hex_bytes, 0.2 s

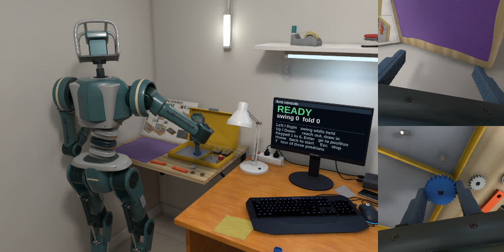R 36 743 1799, -1 100 -1, 5 -1 -100, 47. L -501 667 2015, 27 82 50, -64 54 -55, 110. Base. Camera 813, -1 31 95, 100 2 0

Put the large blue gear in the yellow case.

9DE7378157FE808996AA3800800800800800800000800800800
